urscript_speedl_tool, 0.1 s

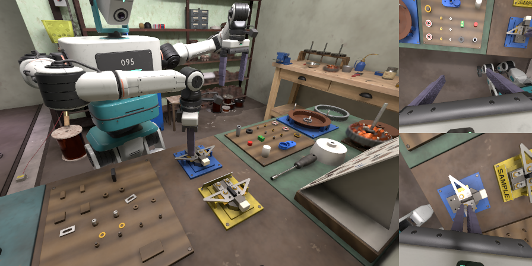R -21 401 535, 0 100 0, -2 0 -100, 10. L 153 226 842, 0 100 0, -74 0 -68, 128. Base. Camera 444, 1 52 85, 100 -2 0

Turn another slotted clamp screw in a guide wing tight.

speedl(in_tool([-0.001, -0.001, -0.005, 0.00, 0.00, 0.18]), a=5) # right
rq_move(254) # right
speedl(in_tool([0.000, 0.000, 0.000, 0.00, 0.00, 0.00]), a=5) # left
rq_move(0) # left
set_base([0.000, 0.000, 0.00])
